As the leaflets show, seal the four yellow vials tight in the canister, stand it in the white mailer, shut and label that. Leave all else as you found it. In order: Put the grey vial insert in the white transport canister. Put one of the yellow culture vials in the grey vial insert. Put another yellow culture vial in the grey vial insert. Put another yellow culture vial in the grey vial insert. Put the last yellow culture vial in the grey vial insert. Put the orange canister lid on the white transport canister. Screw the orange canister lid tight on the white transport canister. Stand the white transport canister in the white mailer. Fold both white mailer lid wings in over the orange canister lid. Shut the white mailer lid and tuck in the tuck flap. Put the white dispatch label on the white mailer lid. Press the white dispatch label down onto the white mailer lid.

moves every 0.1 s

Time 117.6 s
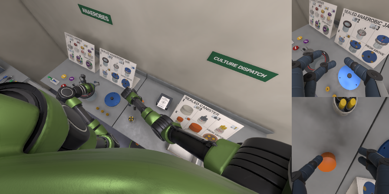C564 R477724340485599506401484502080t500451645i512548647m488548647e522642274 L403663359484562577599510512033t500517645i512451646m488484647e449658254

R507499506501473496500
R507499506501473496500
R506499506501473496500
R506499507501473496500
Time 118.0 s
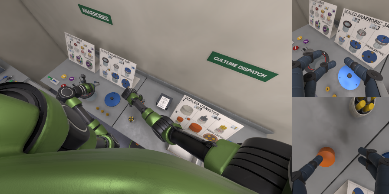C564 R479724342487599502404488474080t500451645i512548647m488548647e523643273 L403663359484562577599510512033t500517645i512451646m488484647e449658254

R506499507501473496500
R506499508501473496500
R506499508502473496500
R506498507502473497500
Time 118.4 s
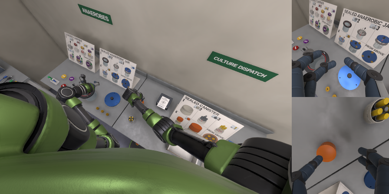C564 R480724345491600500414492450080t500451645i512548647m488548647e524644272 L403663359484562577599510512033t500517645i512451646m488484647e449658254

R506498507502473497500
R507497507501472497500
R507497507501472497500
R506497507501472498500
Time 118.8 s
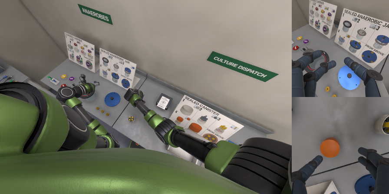C564 R482723348495600499434496425080t500451645i512548647m488548647e527646270 L403663359484562577599510512033t500517645i512451646m488484647e449658254

R506498506501473498500
R506497506502473498500
R506497506502473498500
R506498505502473499500
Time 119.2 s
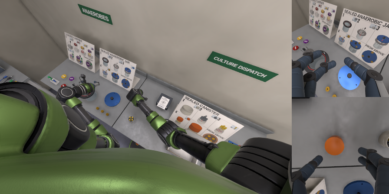C564 R484723349497600499455498411080t500451645i512548647m488548647e530648268 L403663359484562577599510512033t500517645i512451646m488484647e449658254

R506498505501473499500
R506500504501473499500
R506501504501472499500
R506503504501473499500
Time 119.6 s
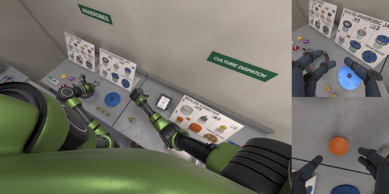C564 R486723351499600499486499401080t500451645i512548647m488548647e533650266 L403663359484562577599510512033t500517645i512451646m488484647e448658254

R505506504501474499500
R504509503501477500500
R503510502501482500500
R502510500501487500500
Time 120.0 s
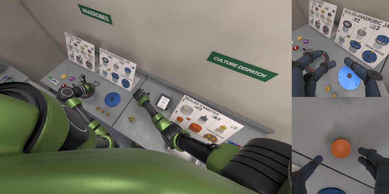C564 R487725353500600499512499401080t500451645i512548647m488548647e536650265 L403663359484562577599510512033t500517645i512451646m488484647e448658254

hold
R501504499500496500500
R501501499
hold
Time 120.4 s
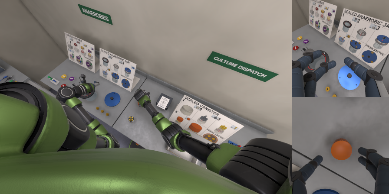C564 R487727353500600500519500402080t500451645i512548647m488548647e536650265 L403663359484562577599510512033t500517645i512451646m488484647e448658254

hold
hold
R502507498
R502515497
R502522496
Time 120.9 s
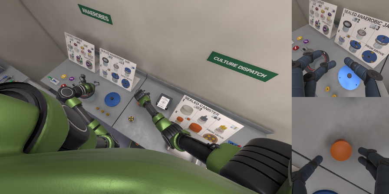C564 R487729353500600500519500402080t500451645i512548647m488548647e536650265 L403663359484562577599510512033t500517645i512451646m488484647e448658254

R501524497
R501523498
R501520498
R501514498
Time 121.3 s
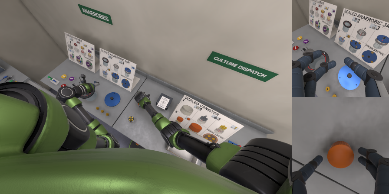C564 R487736352500600500519499402080t500451645i512548647m488548647e535649267 L403663359484562577599510512033t500517645i512451646m488484647e449658254

hold
hold
hold
hold
Rt500505500i500496500m500496500
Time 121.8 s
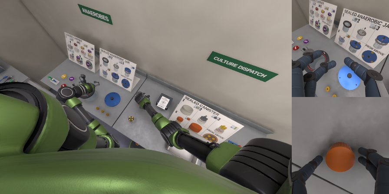C564 R487738352500600500519500402080t500451645i512548647m488548647e534649268 L403663359484562577599510512033t500517645i512451646m488484647e448658254

hold
Rt500506500i500495500m500496500
Rt500505500i500495500m500495500
Rt500505500i500495500m500495500
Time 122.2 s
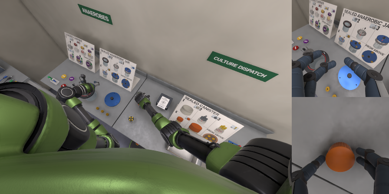C564 R487738352500600500519500402068t500458645i512542647m488543647e534649268 L403663359484562577599510512033t500517645i512451646m488484647e448658254

Rt500505500i500495500m500495500
Rt500505500i500495500m500495500
Rt500505500i500495500m500495500
Rt500505500i500495500m500495500
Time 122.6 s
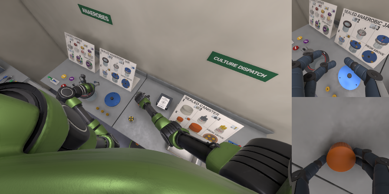C564 R487738352500600500519500402058t500463645i512537647m488538647e534649268 L403663359484562577599510512033t500517645i512451646m488484647e448658254

Rt500505500i500495500m500495500
Rt500501500i500499500m500499500
Rt500510498i500492498m500492498
Rt500521495i500484497m500484497
Rt500528491i500478495m500478495
Rm500479495
Rt500527492i500477495m500478495
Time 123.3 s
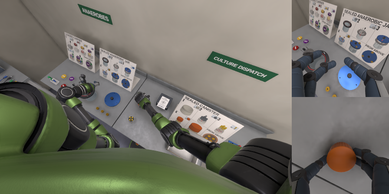C564 R487738352500600500519500402051t500467644i512535647m488535646e534649268 L403663359484562577599510512033t500517645i512451646m488484647e449658254

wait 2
L507500490501501500500t500517500i500517500m500484500
L513499480503502500500t500525500i500508500m500475500
L514484469507503500500t500527500i500501500m500473500
L511467461510503500500i500494500
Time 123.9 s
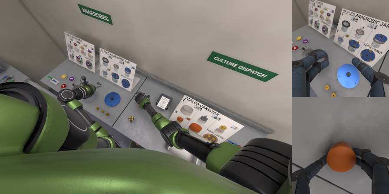C564 R487738352500600500519500402051t500467644i512535647m488535646e534649268 L406663354486561578599509511060t500539646i512459647m488463647e452658250

L508457453514503501500
L508462446515502503500
L512485442514502506500
L518510441512502508500
